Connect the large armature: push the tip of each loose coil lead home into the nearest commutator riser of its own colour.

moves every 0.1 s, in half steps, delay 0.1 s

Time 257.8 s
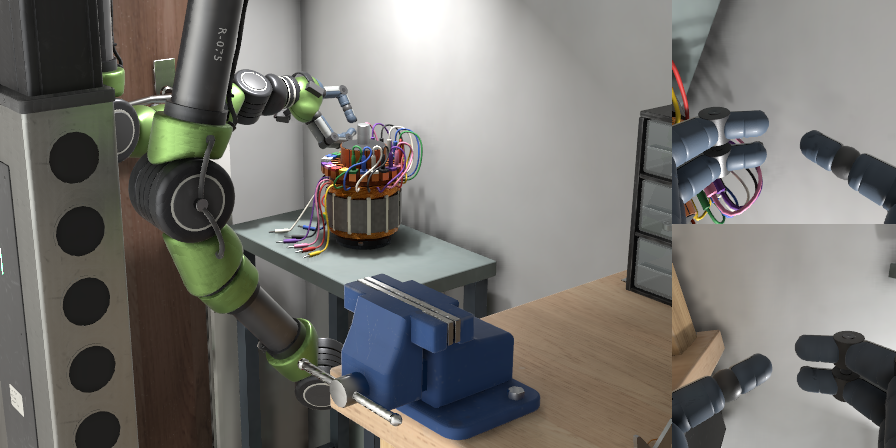C519 R548674612577500564436499577014t500484630i512515631m488515631e453602565 L507630759577560524525438575020t500519630i512482631m488482631e407605664

L490512491512524540500
L486510490508526540500
L483510489501526540500
L479508488497526539500
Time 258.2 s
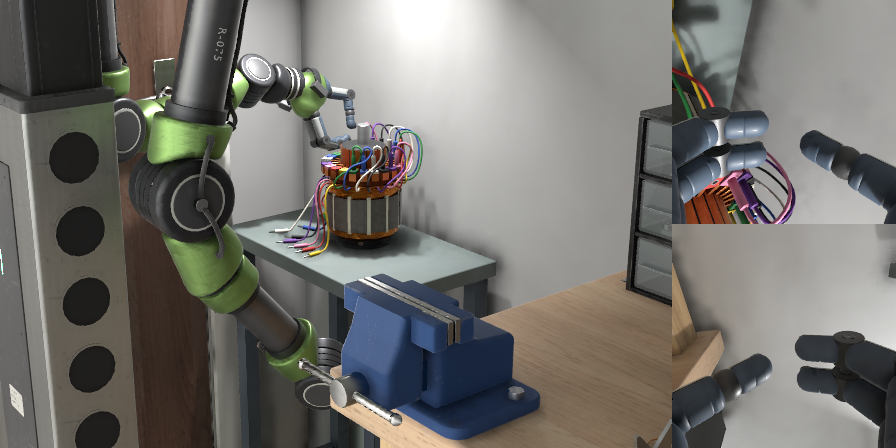C519 R548674612577500564436499577014t500484630i512515631m488515631e453602565 L505633758563575518550442565020t500519630i512482631m488482631e409605666

L476508487495526540500
L474508486493528541500
L471508485493528541500
L471508485491528539500
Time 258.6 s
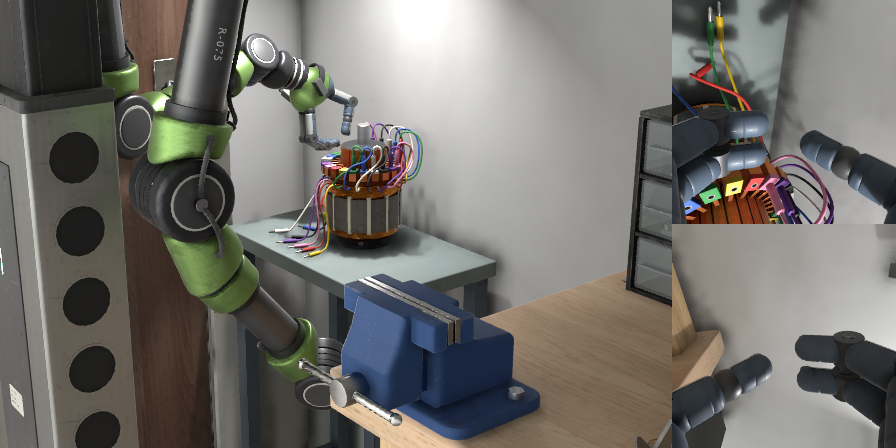C519 R548674612577500564436499577014t500484630i512515631m488515631e453602565 L500635755546589507571458556020t500519630i512482631m488482631e413605671

L469508484490528538500
L469508485489530536500
L467508484487530536500
L467508484487530536500
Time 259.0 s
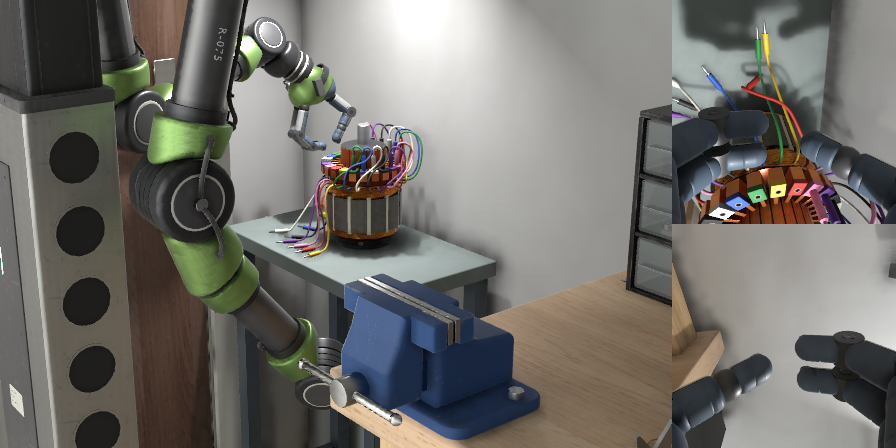C519 R548674612577500564436499577014t500484630i512515631m488515631e453602565 L495637753525597496587479544020t500519630i512482631m488482631e417605677

L466508482487530534500
L474504486490524527500
L484502491
L492498496498506505500
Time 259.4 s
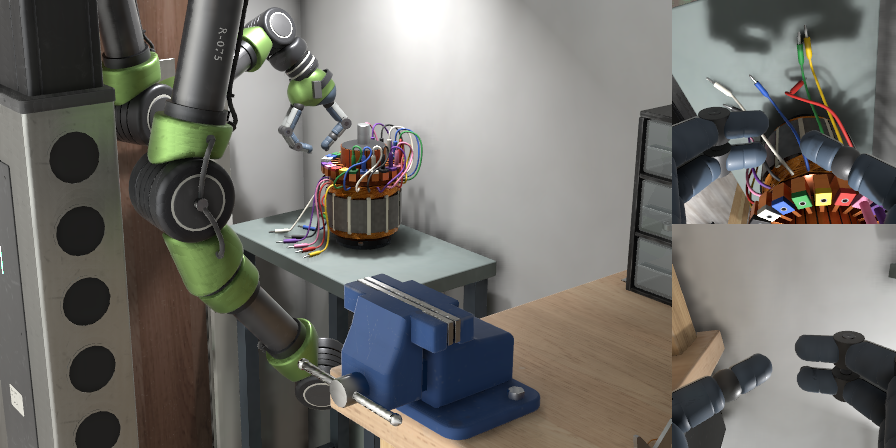C519 R548674612577500564436500577014t500484630i512515631m488515631e453601565 L489638750505599487595499530020t500519630i512482631m488482631e421604683

hold
hold
L499526504488508508500t500498500i500502500m500502500
L500552511478516516500t500498499i500501499m500501499
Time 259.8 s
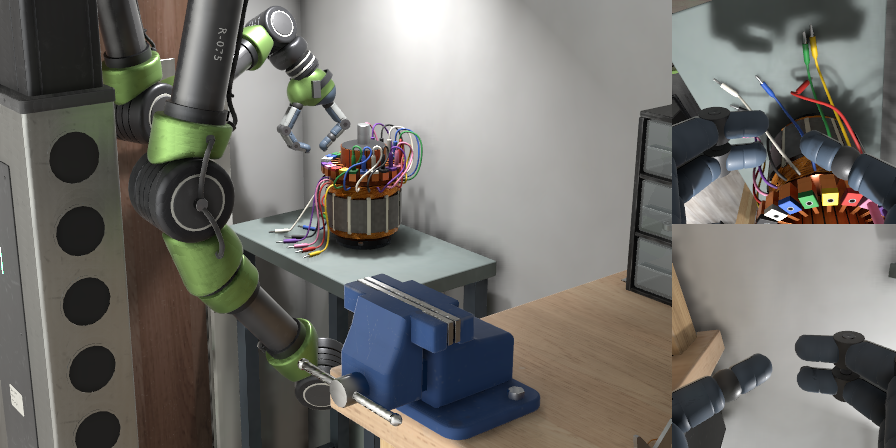C519 R548673612577500564436499577014t500484630i512515631m488515631e453601565 L488638750504599486596500528020t500519630i512482631m488482631e422604684

L499574515473520520500t500496498i500503499m500503499
L498578513478518516500t500499500i500501500m500501500
L498578507486512509500t500498499i500502499m500502499
L497576499t500501501i500499500m500499500
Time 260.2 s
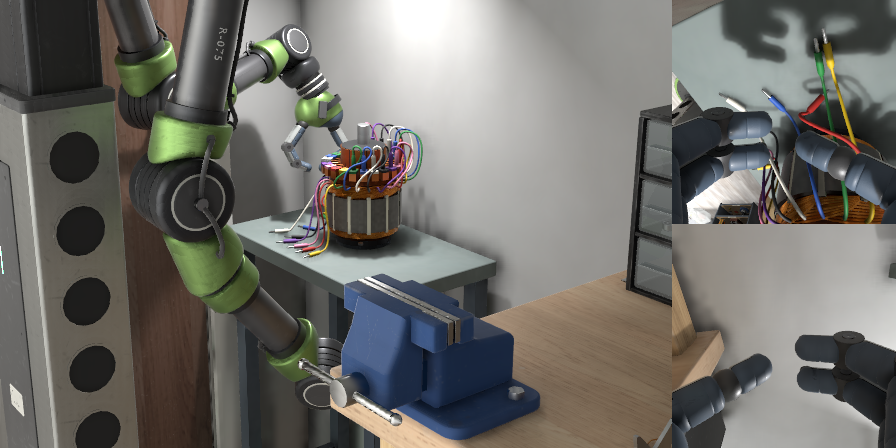C519 R548674612577500564436500577014t500484630i512515631m488515631e453601565 L488651752491596473598514517015t500516629i512484630m488484630e427601692

L502572489495502498500t500499500i500501500m500501500
L508564480492500494500t500498499i500502500m500502500
L509544482
L505522490496500495500t500501501i500500501m500500501
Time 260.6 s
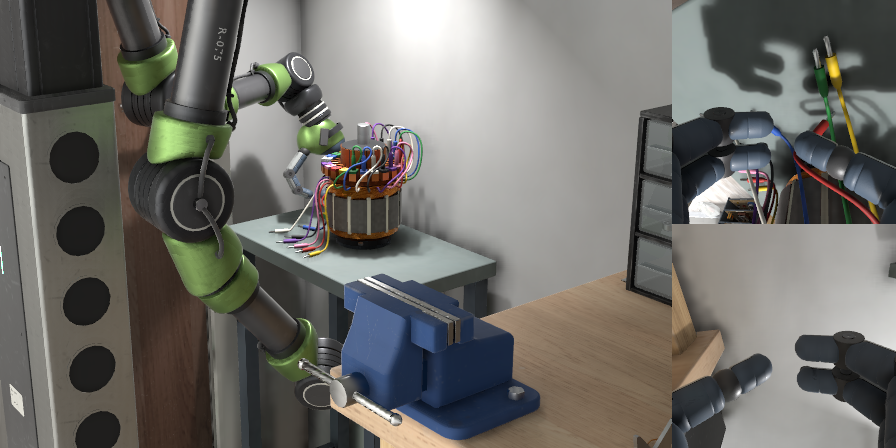C519 R548673612577500564436499577014t500484630i512515631m488515631e453601565 L489663750491594468598514515013t500515628i512485630m488485630e428600694

hold
hold
hold
L504496494499500498500
